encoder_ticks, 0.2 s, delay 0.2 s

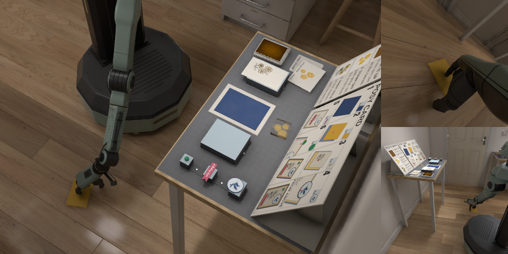R joints 48 30 26 -47 -49 85, 373 -483 23, -10 3 -99, -27 -96 0, 55, tips 20 5 149, 20 107 150, 8 52 89, -13 49 79. Torso joints 98. Base. Camera 1452 -676 2079, -45 32 -84, 57 82 1
2595,2384,2343,1515,1494,3019,55,20,5,149,20,107,150,8,52,89,-13,49,79,98,0,0,2048

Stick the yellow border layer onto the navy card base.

2604,2342,2427,1555,1499,2927,48,20,10,148,20,100,147,8,52,89,-13,49,79,98,0,0,2048
